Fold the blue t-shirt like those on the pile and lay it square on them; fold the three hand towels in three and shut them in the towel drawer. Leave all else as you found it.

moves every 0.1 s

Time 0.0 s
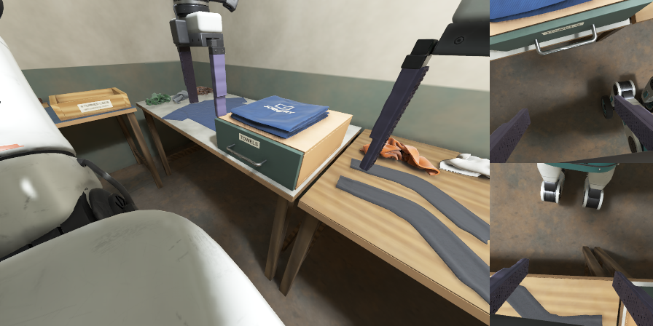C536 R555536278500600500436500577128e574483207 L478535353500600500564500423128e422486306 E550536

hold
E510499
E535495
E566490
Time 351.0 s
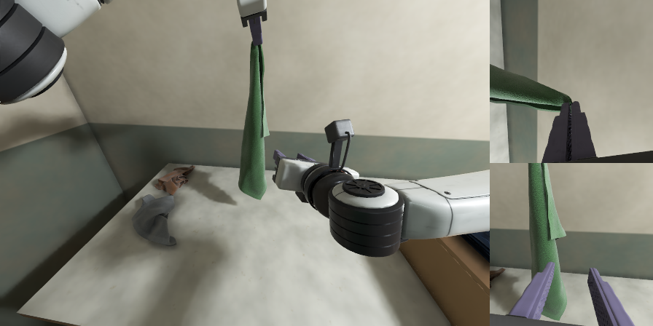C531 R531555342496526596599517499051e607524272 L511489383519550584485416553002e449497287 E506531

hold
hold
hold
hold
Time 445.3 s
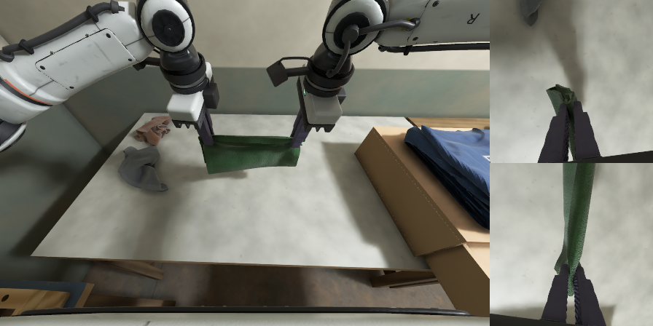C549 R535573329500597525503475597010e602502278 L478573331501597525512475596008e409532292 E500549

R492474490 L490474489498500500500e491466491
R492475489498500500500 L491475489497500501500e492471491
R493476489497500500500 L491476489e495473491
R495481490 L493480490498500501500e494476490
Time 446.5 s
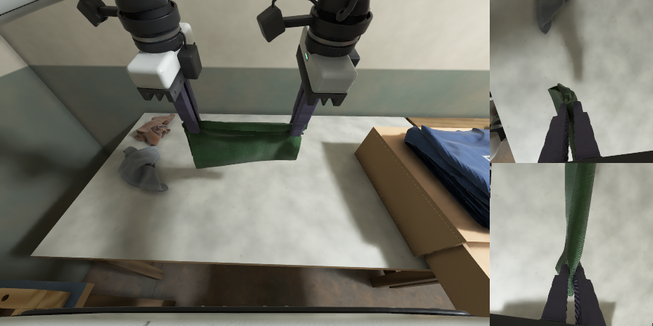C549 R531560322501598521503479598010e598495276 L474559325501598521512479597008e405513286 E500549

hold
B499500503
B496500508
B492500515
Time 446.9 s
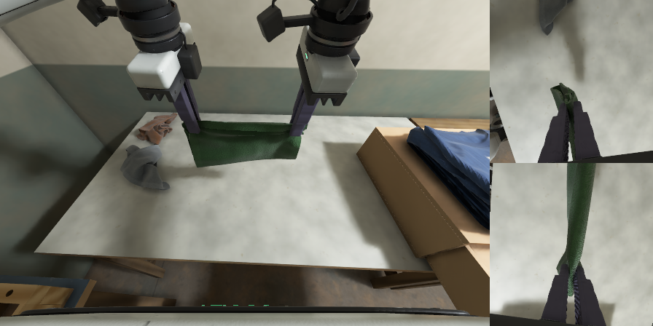C549 R531560322500598521503479598010e599495275 L474560324501598521512479597008e405513287 E500549

B488500522
R500500500 L498500499 B485500529
B482499536
R500500500 B479499542
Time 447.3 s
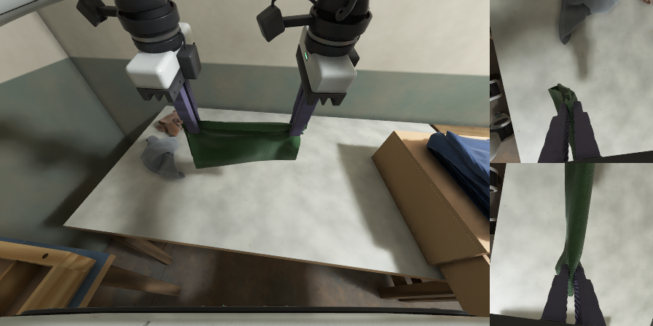C549 R531560322501598521503479598010e599495275 L473560324501598521512479597008e406513289 E500549

B475499548
L498500499 B473499553
B470498558
R500500500 B468498563
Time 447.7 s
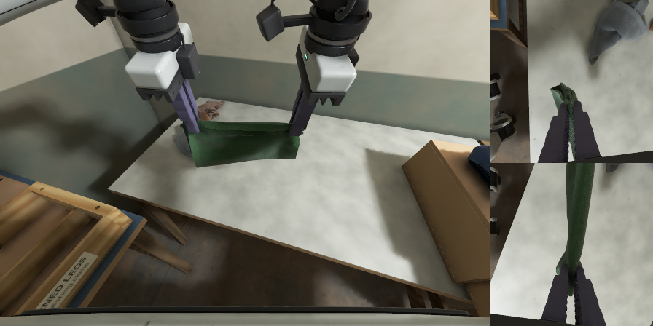C549 R530560322501598521503479598009e600495275 L473560324501598521512479597008e406513290 E500549

B466498567
B464498570
B462497574
B461497577
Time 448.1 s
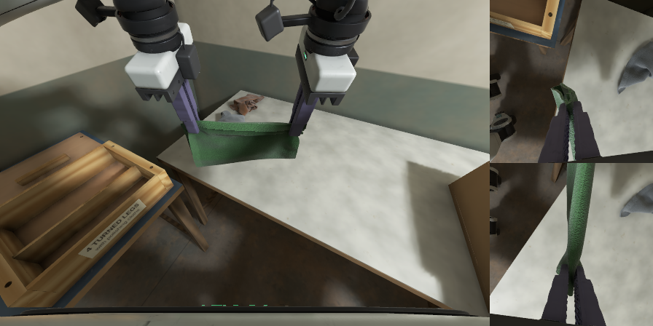C549 R530560322501598521503479598009e600495275 L473560324501598521512479597008e407514291 E500549

R501500500 B460497579
L499500500 B459497581
B459497582
B458497582
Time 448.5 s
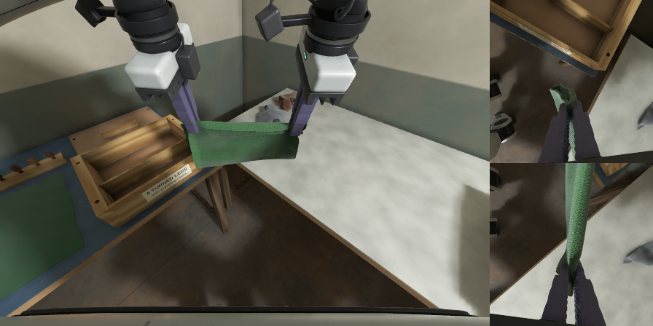C549 R530559322501598521503479598009e600495275 L473560324501598521512479597008e407514291 E500549

B458497582
B459497581
B460497579
B460497578
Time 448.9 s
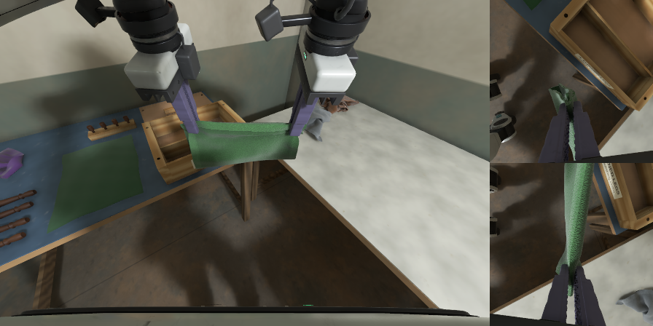C549 R530560322501598521503479598009e600495275 L473560324501598521512479597008e407514291 E500549

B462497576
B463497572
B465498568
B467498565
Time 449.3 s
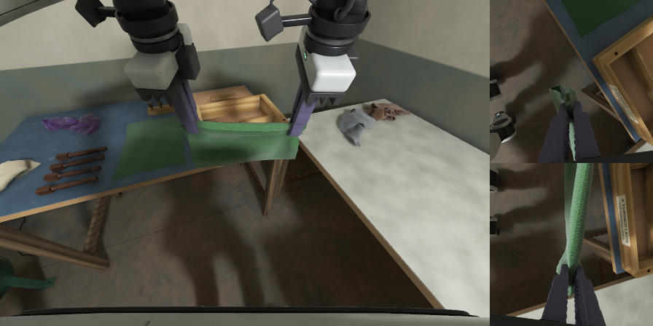C549 R530559322501598521503479598009e599495275 L473560325501598521512479597008e406514290 E500549

B470498561
B472499555
B475499550
L500500500 B477499544
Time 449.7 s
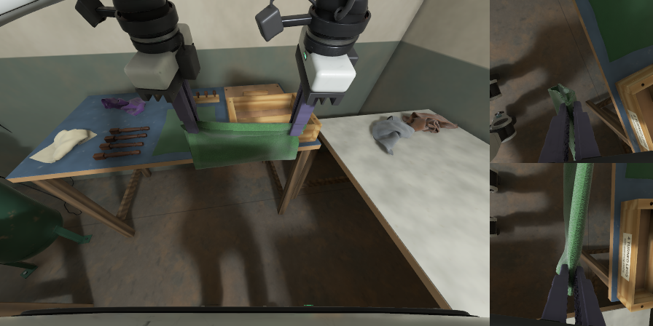C549 R530559322501598521503479598009e599495276 L473560325501598521512479597008e406514289 E500549

B480499538
R502501500 L501500500 B484500532
B488500525
B491500518
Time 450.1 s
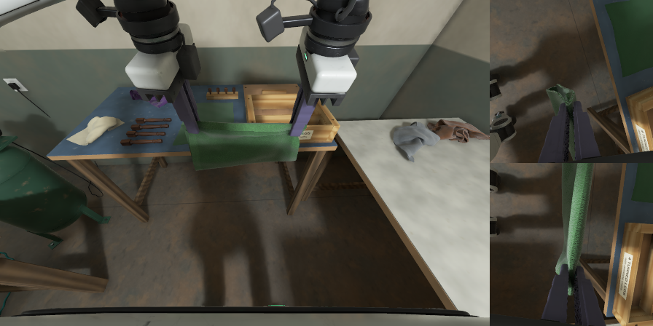C549 R531560322501598521503479598009e599495276 L473560324501598521512479597008e405514287 E500549

B494500512
R502500500 L501500501
B495500501
B487500499
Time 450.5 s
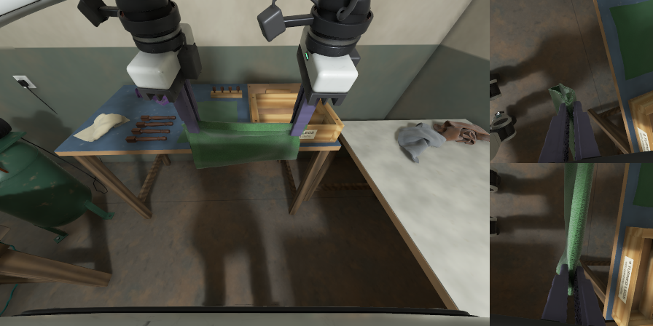C549 R531560322501598521503479598009e598495275 L474560325501598521512479597008e405513286 E500549

R500500499500500500500 B477500500
B467500500
L499499498 B458500500
B451500499
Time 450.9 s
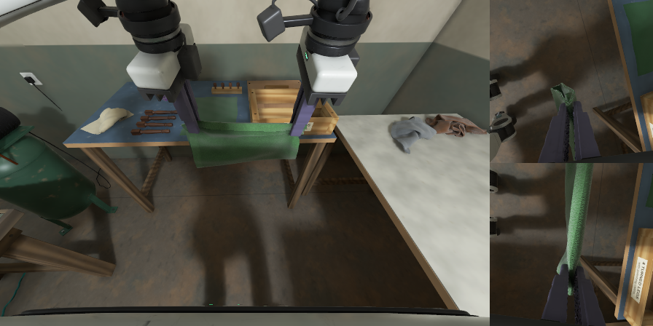C549 R531560322501598521504479598009e598495278 L473560324501598521512479597008e405513288 E500549

B445500499
B440500500
B436500500
B434500500
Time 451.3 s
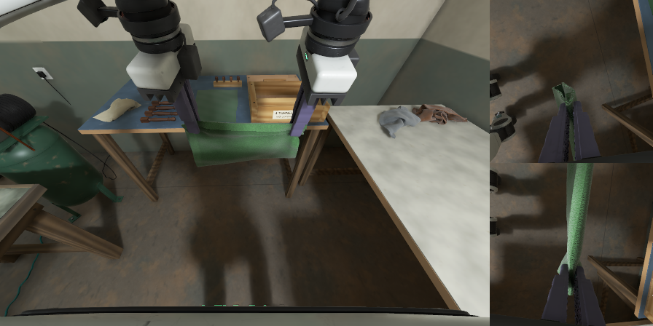C549 R531560322501598521504479598009e598495280 L474560325501598521512479597008e405513290 E500549

B434500499
B435500499
B438500500
B441500500
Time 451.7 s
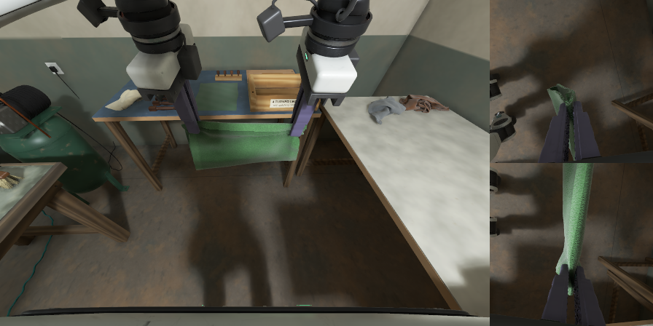C549 R531560322501598521504479598009e598495279 L473560325501598521512479597008e405514289 E500549

B446500499
B453500499
B461500500
B470500500
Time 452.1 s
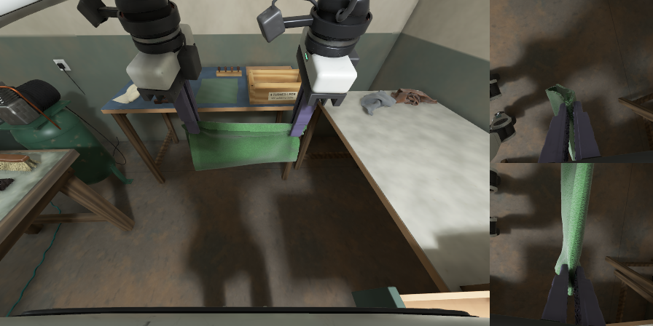C548 R531560322501598521504479598009e598495276 L473559325501598521512479597008e405514286 E500549

B479500500
B488500500
B496500499
B501500494
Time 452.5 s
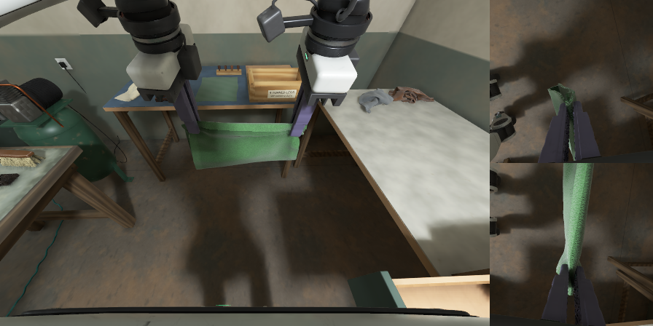C549 R531560322501598521504479598009e598495276 L474560325501598521512479597008e405514286 E500549

B501500488
B500500481
B499500474
B499500468
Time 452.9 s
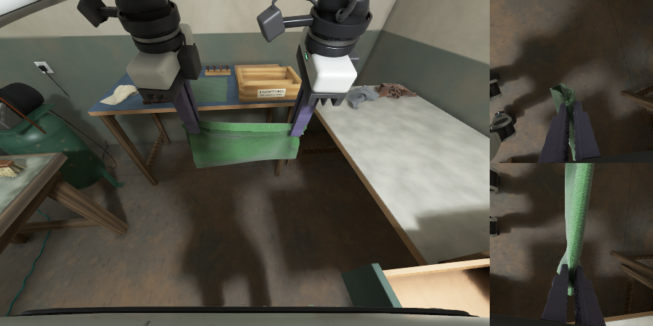C549 R531560322501598521503479598009e597495277 L474560325501598521512479597008e404514285 E500549

R502500500 B500500462
L501500500 B500500456
B500500451
B500500445
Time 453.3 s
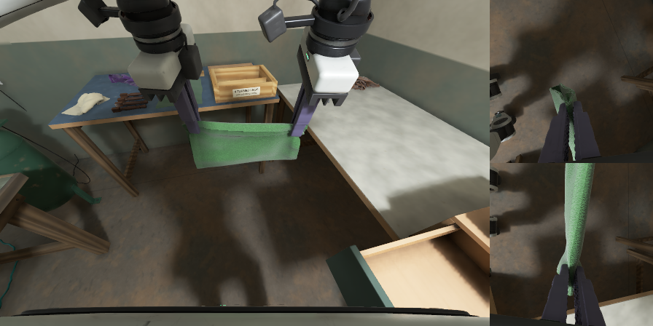C549 R531560322500598521503479598009e597495278 L474560325501598521511479597008e403513284 E500549

B500500440
B500500436
B500500432
B500500429
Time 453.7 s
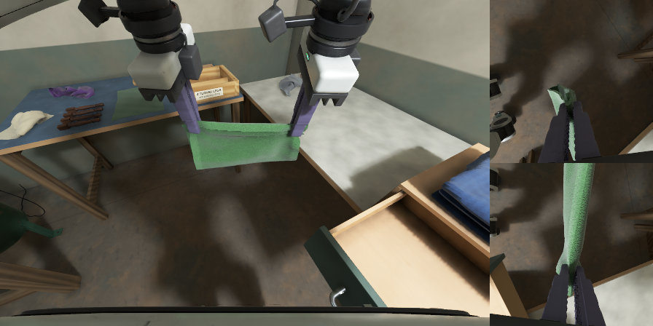C549 R531560322500598521503479598009e597495278 L474560325501598521511479597008e403513283 E500549

B500500425
B500500423
B500500421
L500500500 B500500419
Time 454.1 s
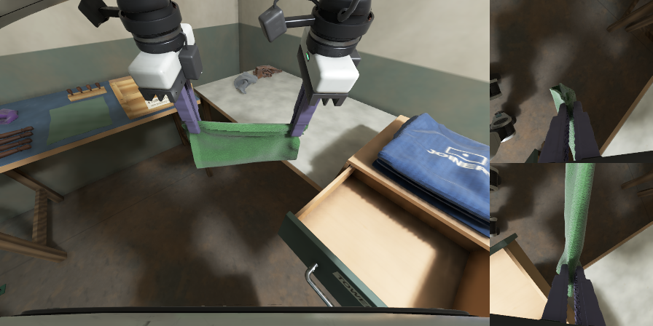C549 R531560322500598521503479598009e596495279 L474560325501598521511479597008e403513283 E500549

R501499500 B500500418
B500500418
B500500418
B500500419
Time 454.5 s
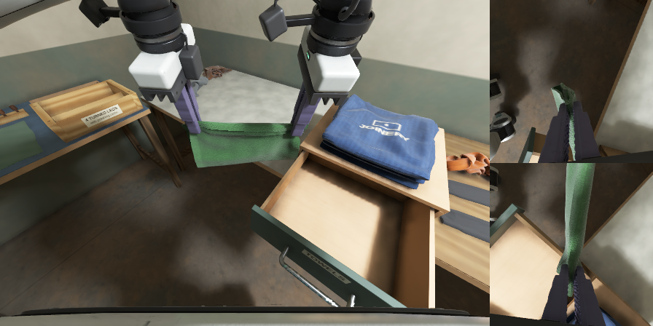C549 R531560322500598521503479598009e597495279 L474560325501598521511479597008e403513283 E500549

B500500420
B500500422
B500500424
B500500427
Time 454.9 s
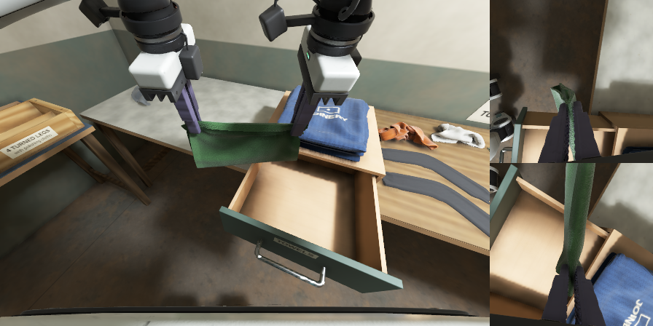C549 R531560322500598521503479598009e597495278 L474560325501598521511479597008e403513283 E500549

B500500430
B500500434
B500500438
B500500443
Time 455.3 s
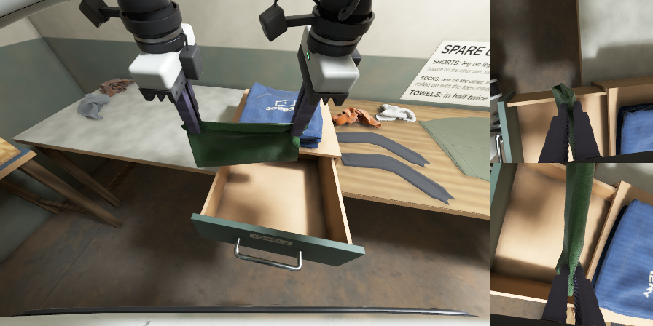C549 R531560322500598521503479598009e597495278 L474560325501598521511479597008e403513284 E500549

B500500448
R500500500 B500500454
B500500460
L498499500 B500500465
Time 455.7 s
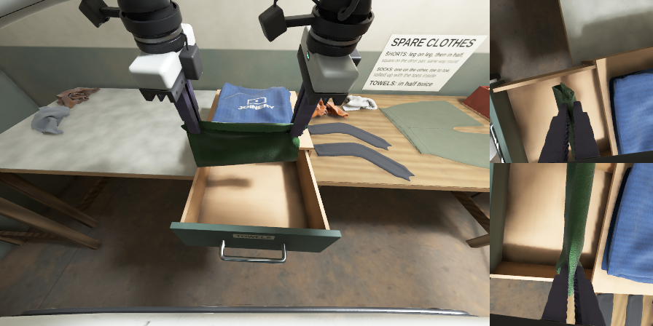C549 R531560322500598521503479598009e598495277 L474560325501598521511479597008e404513285 E500549

R500500500 B500500471
B500500478
R500500500 B500500485
R499500500 L498500500 B500500492
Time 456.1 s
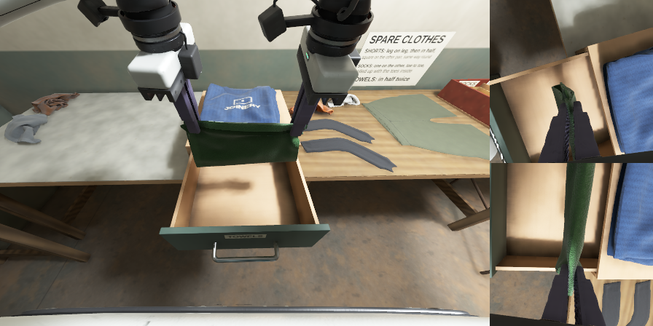C549 R531560322500598521503479598009e598495276 L474559325501598521511479597008e405513286 E500549

hold
hold
hold
hold
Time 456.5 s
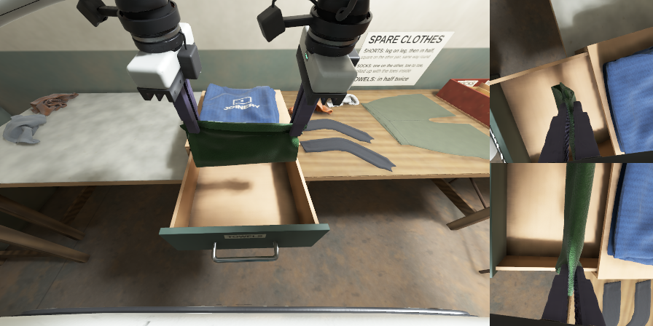C549 R531560322501598521503479598009e598495276 L474559325501598521511479597008e405513286 E500549

R500503504500500500500 L500503503500500500500
R500507509500499500500 L499507507
R499512515501499500500 L499512511501499500500
R499515518 L499515514
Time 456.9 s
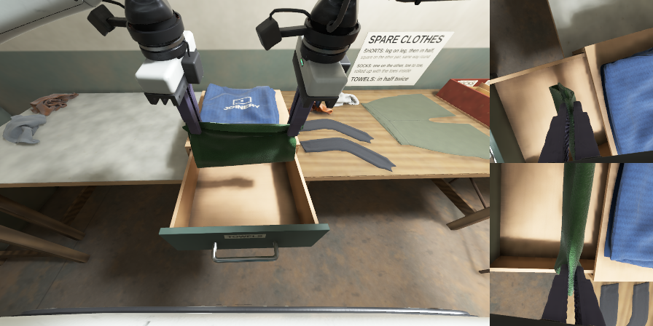C549 R530563327500598522502478598009e597497278 L473563328501598521510479597008e405515287 E500549

R499516518501499500500 L498517514501499501500
R500517517501498500500 L498518513501499501500
R500518515502499500500 L499518512501499500500
R500519514502499500500 L499518511502499500500
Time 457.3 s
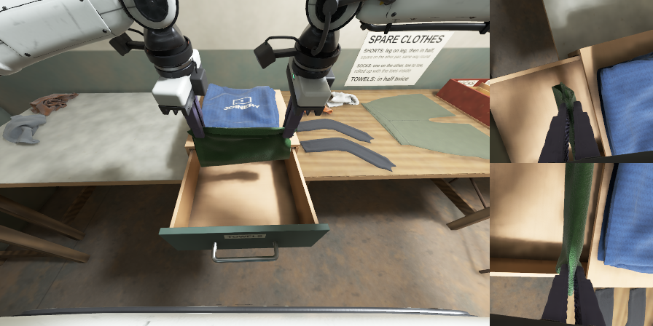C549 R530571334500597523500477597009e596501281 L473571334500597523508478597008e405519288 E500549

R500519512 L499519510502498500500
R500519511501499500500 L499520509
R500520510502499500500 L499520508501500500500
R500521508 L499521508502500500500
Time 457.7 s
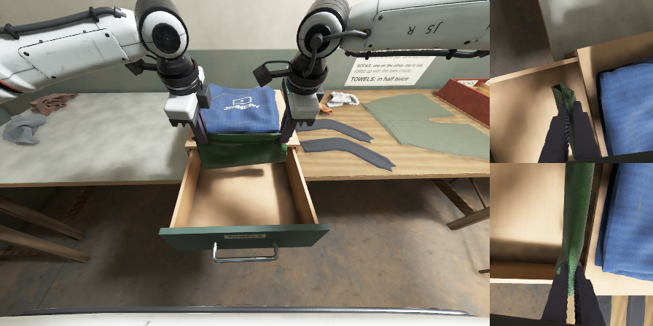C549 R530580339499597524498476597009e595505284 L473580338500597524507476597008e406524289 E500549

R500522507502500500500e498506504 L499522507502500500500e499507501
R500523507502500500500 L499523507502500501500
R500523506502500500500 L499523506502500501500
R501523504502500500500 L500523504502500500500
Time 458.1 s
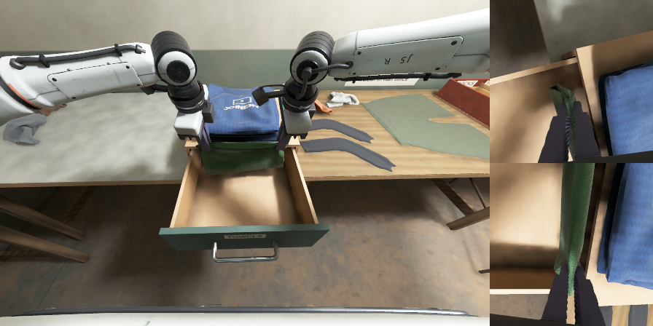C549 R530590342499596526498474596009e594509286 L473590340499596526507474596008e406528290 E500549

R500523500 L499523501
R500522497 L499522497
R501522493 L500521493
R501521490 L500521490
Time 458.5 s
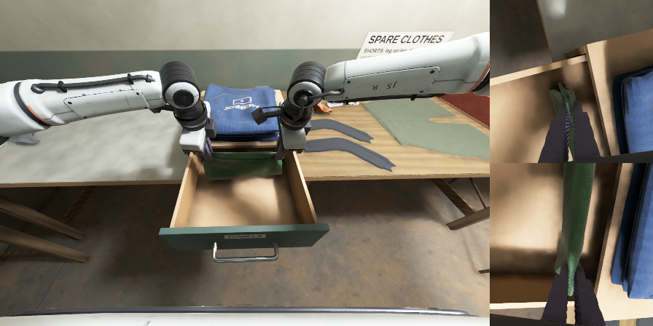C549 R530600340499596527498473596009e594513288 L473600339500596527507473596008e405533290 E500549

R501519487 L499520487
R501518486 L500518486500500500500
R501517484 L500517484499500500500e496505498
R501517482499500500500 L499516483e496504498
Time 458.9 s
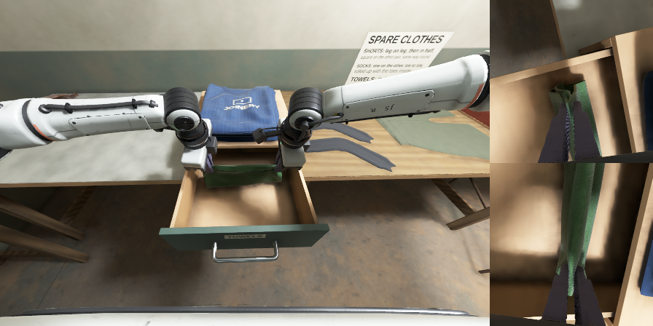C549 R530608333499596527498473596009e595516288 L473608332500596526507474596008e403536289 E500549

R501516482 L499516482499500500500e496504499
R501515482498500500500e498502501 L500516481e497507499
R501514481 L500515482499500500500e497507498
R500514481498501500500 L499514481498500500500
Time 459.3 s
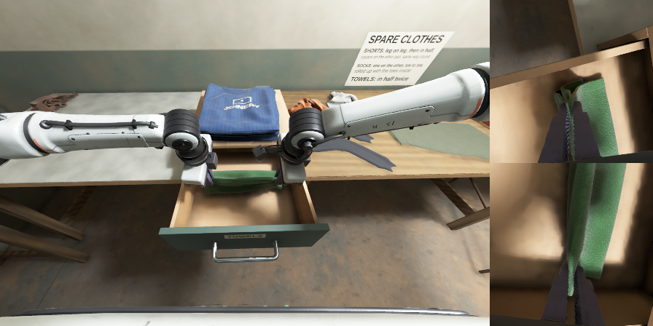C549 R530614325499597525498475597009e596517288 L473615324500597525507475597008e401538288 E500549

R501514481 L499514481498500500500
R501514481498500499500 L500514481498500500500
R501514480 L500514480498500501500
R501513481498500500500 L500514481498500501500
